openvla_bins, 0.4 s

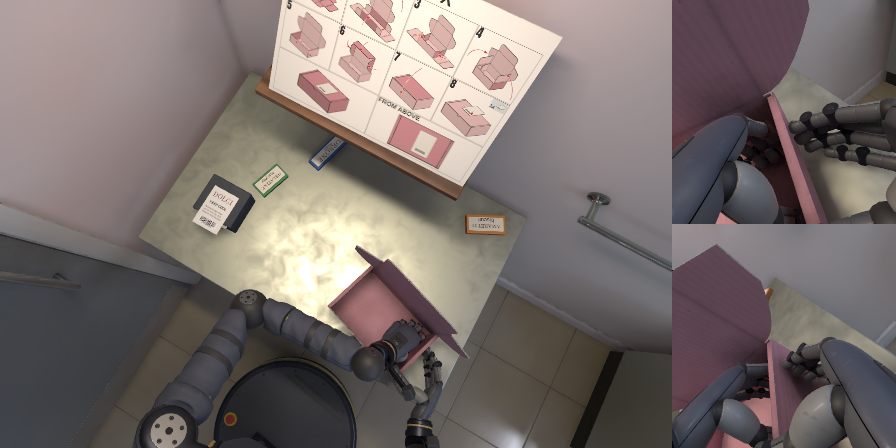R 190 343 1112, -46 -81 36, 87 -34 35, 82, tips 15 0 125, 21 97 125, 4 96 125, -13 97 122, -28 97 106. L 188 324 1160, 18 41 89, -71 69 -18, 56, tips 15 -11 124, 22 -82 125, 4 -82 125, -13 -83 122, -27 -85 109. Base. Camera 1231, 0 -22 -98

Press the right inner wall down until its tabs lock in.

131 128 111 125 133 137 216 127 126 128 128 128 128 128 128 128 128 128 128 128 128 128 123 122 128 128 128 128 148 128 128 128 127 128 128 128 128 128 128 128 128 128 128 128 128 128 128
